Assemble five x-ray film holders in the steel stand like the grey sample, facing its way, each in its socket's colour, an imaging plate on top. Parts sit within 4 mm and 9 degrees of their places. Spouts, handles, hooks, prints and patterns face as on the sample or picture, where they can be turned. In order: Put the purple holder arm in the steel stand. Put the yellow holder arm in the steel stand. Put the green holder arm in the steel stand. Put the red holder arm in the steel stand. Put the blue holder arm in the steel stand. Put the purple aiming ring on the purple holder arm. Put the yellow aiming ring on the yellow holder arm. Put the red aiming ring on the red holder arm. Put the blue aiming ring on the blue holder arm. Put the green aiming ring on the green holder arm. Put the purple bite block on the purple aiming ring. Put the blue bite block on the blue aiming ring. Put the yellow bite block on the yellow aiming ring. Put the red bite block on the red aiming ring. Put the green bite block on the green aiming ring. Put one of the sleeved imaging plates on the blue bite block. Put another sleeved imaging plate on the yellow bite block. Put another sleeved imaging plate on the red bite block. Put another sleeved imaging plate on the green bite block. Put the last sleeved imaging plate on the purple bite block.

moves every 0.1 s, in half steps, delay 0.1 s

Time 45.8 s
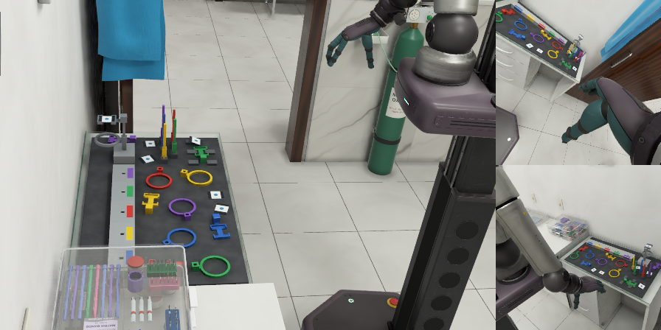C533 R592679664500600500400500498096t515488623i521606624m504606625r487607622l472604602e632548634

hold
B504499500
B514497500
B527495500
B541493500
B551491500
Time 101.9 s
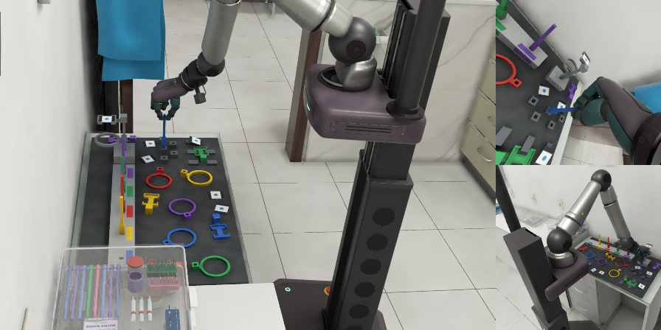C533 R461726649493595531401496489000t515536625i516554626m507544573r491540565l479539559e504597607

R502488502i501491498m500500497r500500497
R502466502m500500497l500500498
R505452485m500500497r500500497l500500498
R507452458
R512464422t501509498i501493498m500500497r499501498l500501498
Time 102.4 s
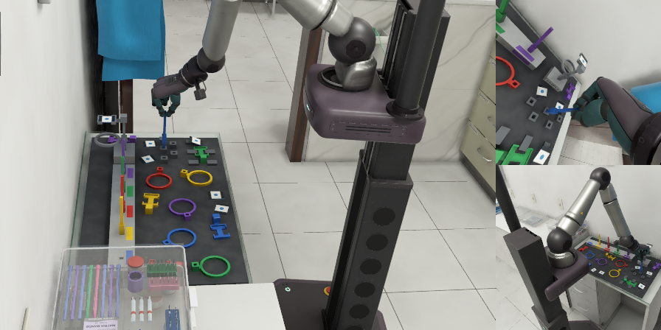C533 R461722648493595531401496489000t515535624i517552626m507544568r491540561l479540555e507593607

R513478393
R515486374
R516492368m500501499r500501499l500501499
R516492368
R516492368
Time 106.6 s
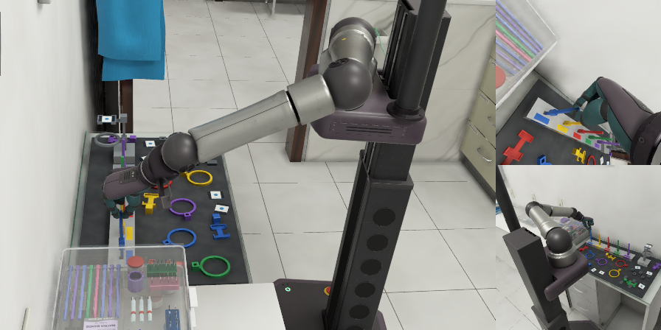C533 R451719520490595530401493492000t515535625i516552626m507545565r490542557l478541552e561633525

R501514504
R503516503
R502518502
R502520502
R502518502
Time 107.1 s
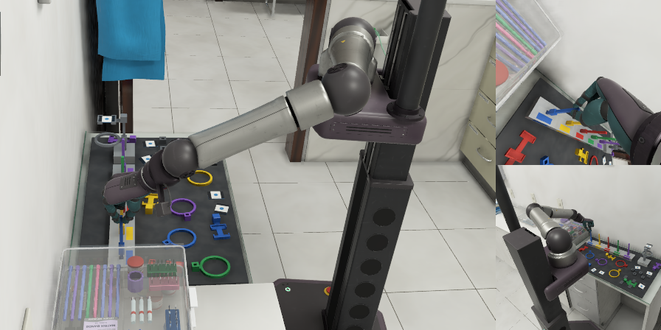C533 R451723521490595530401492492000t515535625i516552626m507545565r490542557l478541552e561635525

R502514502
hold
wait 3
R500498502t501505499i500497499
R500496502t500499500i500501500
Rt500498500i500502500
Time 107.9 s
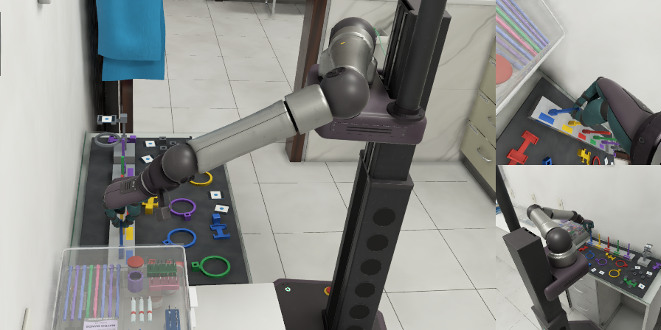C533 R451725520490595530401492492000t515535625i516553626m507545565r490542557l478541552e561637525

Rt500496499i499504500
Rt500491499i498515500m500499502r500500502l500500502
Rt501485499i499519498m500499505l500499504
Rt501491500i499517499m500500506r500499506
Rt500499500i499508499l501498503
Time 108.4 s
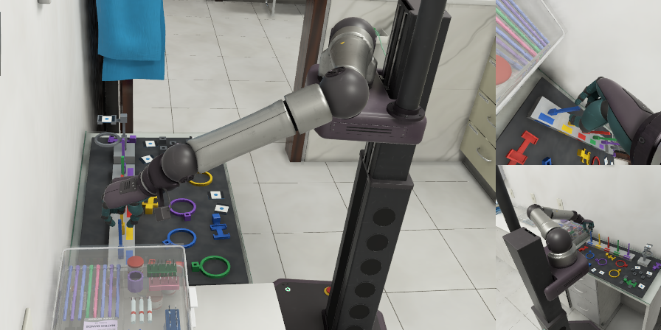C533 R450725520490595530401493492018t515521624i515566625m507544568r490542559l478541555e561637525

Rm499501503r500499505l501499503
Rt500503500i500499500r500499503l501499503
Rm500500502r500500502l500500502
Rr500500501
Rm500500502
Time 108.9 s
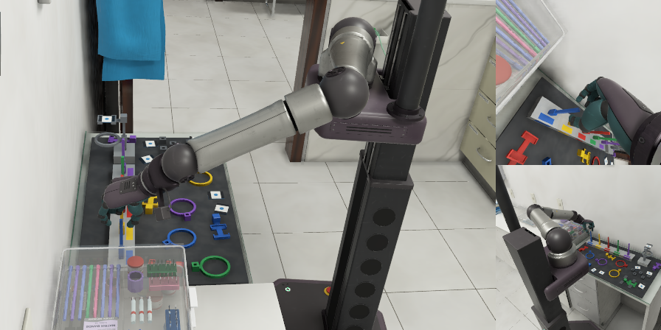C533 R450725520490595530401492492019t515523624i515571625m506544572r490540566l479539559e561637525

Ri500499500
Rm500499501
hold
hold
hold
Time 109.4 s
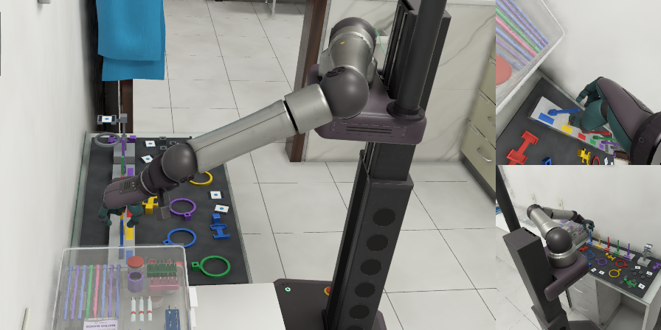C533 R450725520490595530401492492018t515524624i515570625m506543574r490540566l478539559e561637525

hold
hold
hold
R505476503t500495500i500505500
R508460508498498500500
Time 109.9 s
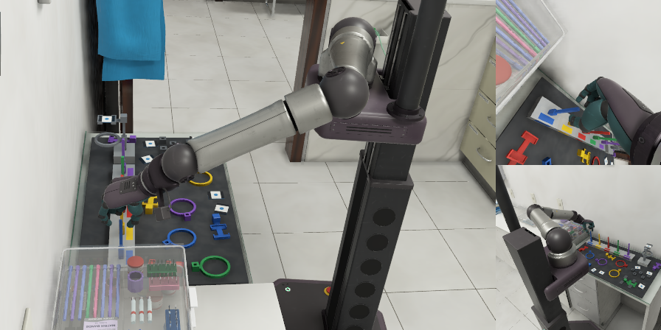C533 R450725520490595530401493492018t515523624i515570625m506543574r490540566l478539559e561637525

R521466532491496498500
R538492563483492496500i500501500
R555522592476488493500
R569538608474484491500
R573544611472484492500
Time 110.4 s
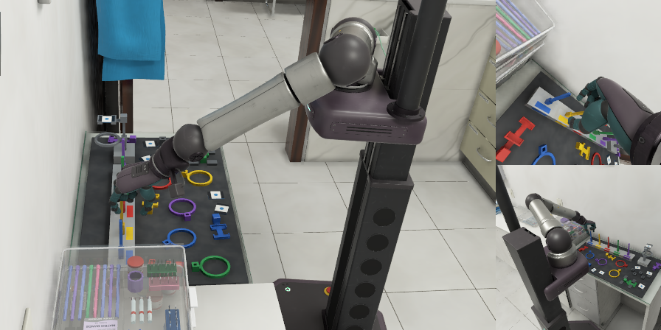C533 R457723531492598520401494487025t515519624i515575625m506543574r490540566l479539559e559621528

R574542607471482490500e322376658
R574542603469482490500e323420674
R575542600469480488500
R576546602466482487500
R574546605466482487500
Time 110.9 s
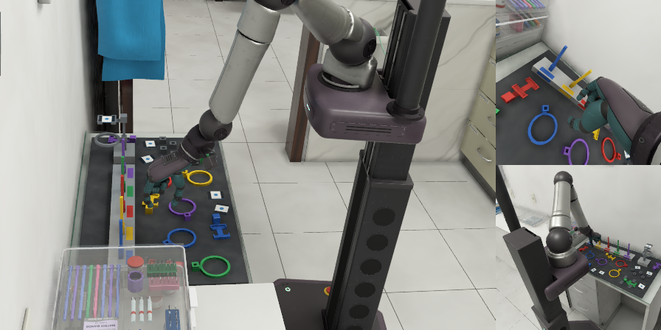C533 R472733553498600499403497476025t515519624i515575625m506543574r490540566l479539559e524597559

R568548596470484486500
R559548581475486489500
R541552555484492491500
R523552530490496494500
R511540512
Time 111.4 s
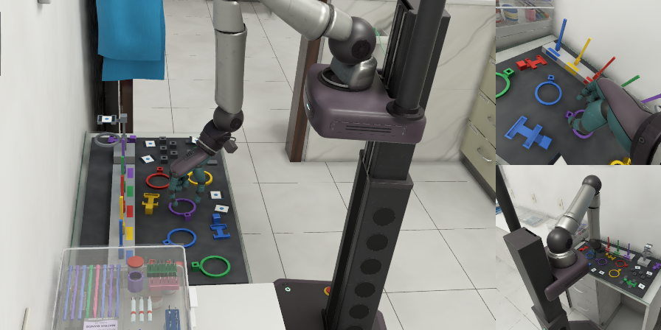C533 R484743569506598482406499466025t515519624i515575625m506543574r490540566l479539559e503604589

hold
hold
hold
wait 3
R500508502t500511500i500490500
R500518500t500512500i500489500
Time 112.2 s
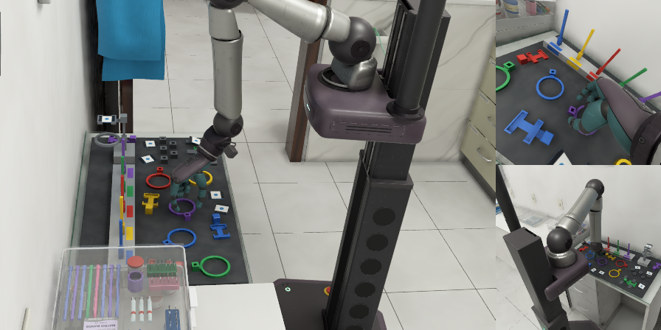C533 R485747570507598481406500466025t515519624i515575625m506543574r490540566l479539559e500610591

R500528500t500511500i500488500
R500532500t500502500i500496500
R500526502t501504499i501494499m500500499r500500499l500500499
R500518502498500502500t500502500i501496500m500501500r499500500l501500500
R500510502t500503500i500496500
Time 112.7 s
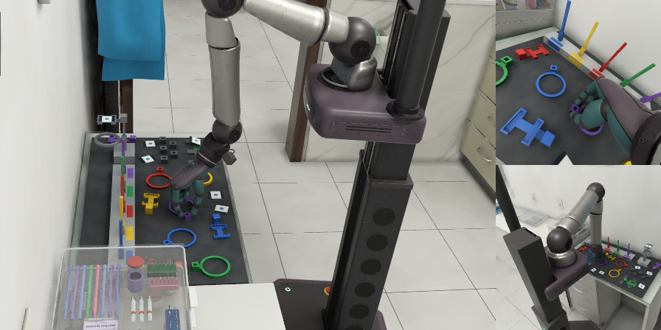C533 R485752570507598481406501466007t515531624i516562625m506543574r490540566l478539559e498615590

Rt500501500i500499500m500500501
Rt501507498i501493497m500500498r500500498l500500499
Rt501513496i502488495m500500497r501500497l500500497
Rt501513495i502487495m500500497
Rt501514495i502487495m500500497r500500497l501501497
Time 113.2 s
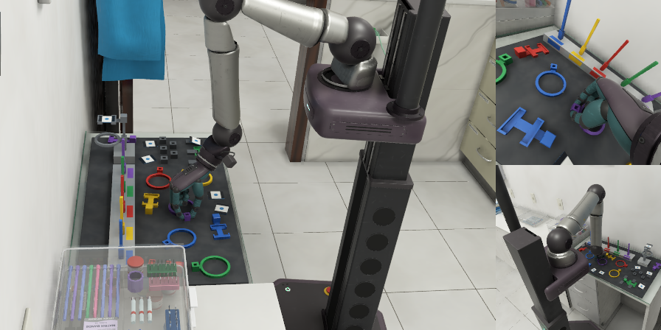C533 R485754570506598480406499466004t516533624i516559625m506544572r490540564l479539558e497617590

Rm500500497r500500497
Rm500500497r500500497l501501498
R500486502m500500497r500500497l500500498
R501466504500498500500
R492444510500490500500m500500497r500501497l500500498e516442519
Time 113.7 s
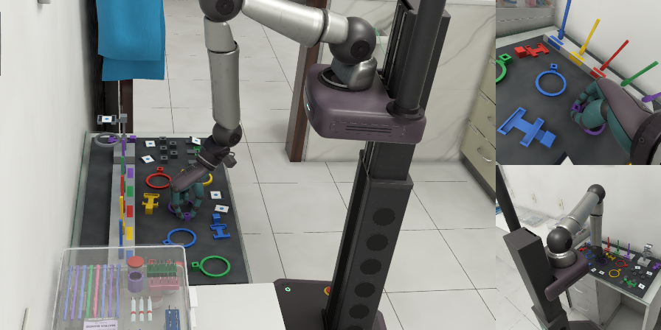C533 R485754570506598480406499466003t515533623i516559625m507544568r490540560l479540554e497617590

R478430519500476500500
R466424530500464502500m500500497l500501498
R459422538500456502500m500501498r499501499
R456422540500452502500
R454422541502452502500e531440598
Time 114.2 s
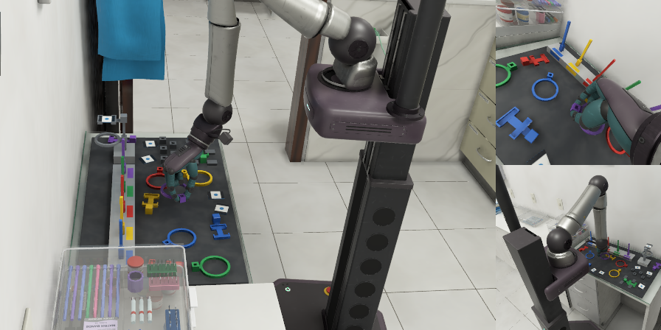C533 R480740574509598482413499450004t515533623i516559625m507544564r490541557l478541551e501603601

R454422541502452502500m500500499r500502499l500501500e533448577
R454422541502452502500e532454542
R454426541502452502500
R454430541502450502500
R454436543502450502500
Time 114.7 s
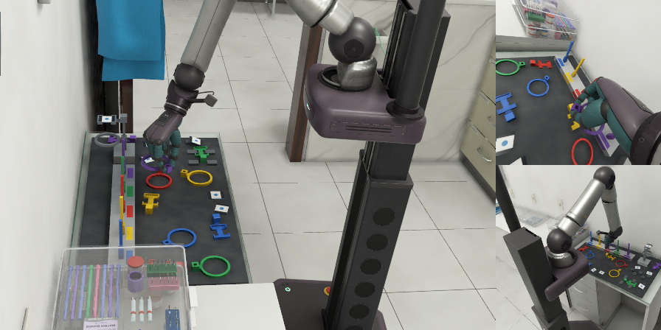C533 R469724582513598487436498423004t515533623i516559625m507545562r490543556l478542551e508591615

R453444545502450500500
R449456548502452500500
R446468551502452500500
R440478552500452502500
R436488555500452502500
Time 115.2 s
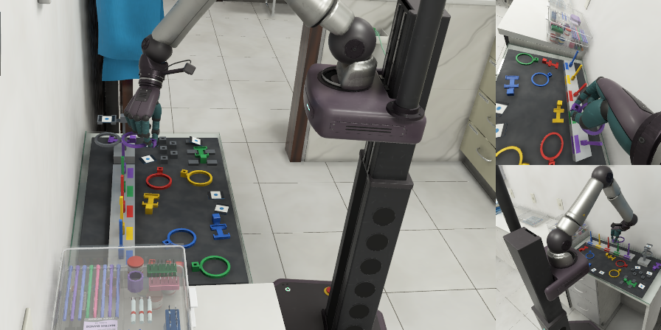C533 R458712591516599494467499406004t515533623i516559625m507545562r490543556l478542551e507592612

R433496558500452502500
R431502560500452502500
R436506555500454502500
R443512549500460502500
R459522538500470502500
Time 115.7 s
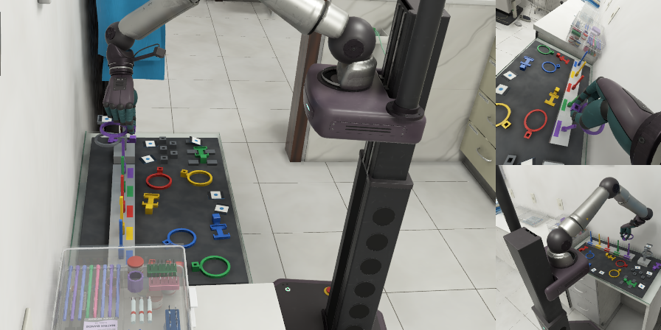C533 R443712604516599499502499400004t515533623i516559625m507545562r490543556l478542551e499607616

R476536522
R492536508
R500524502
hold
hold
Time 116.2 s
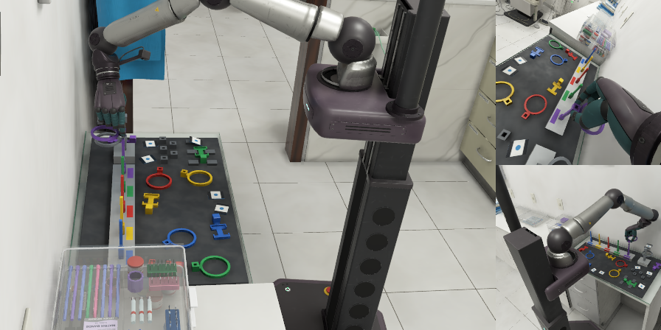C533 R438718608515599501516499401004t515533623i516559625m507545562r490543556l478542551e494620618

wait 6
R502500500
hold
hold
R502502500500498498500
R502506500499498496500
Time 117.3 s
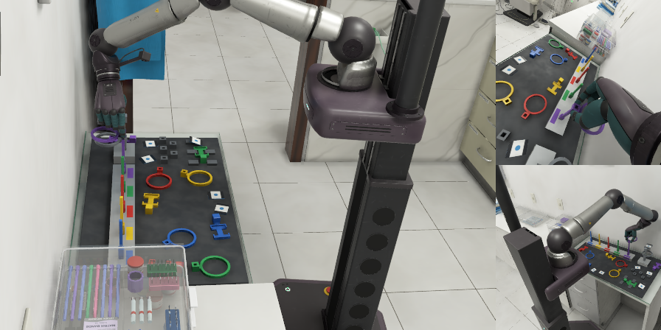C533 R438718608515599501515499401004t515533623i516559625m507545562r490543556l478542551e494620618

R502510500
R502512500
R502512500
R502512500
R502516500502500498500e497520507
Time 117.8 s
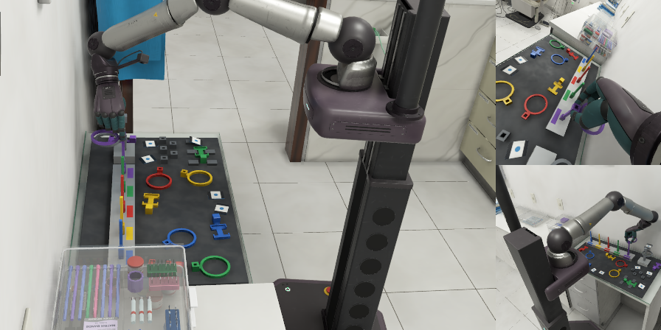C533 R438720608517599501516499401004t515533623i516559625m507545562r490543556l478542551e493623618

R502518502
R502516502
hold
hold
hold
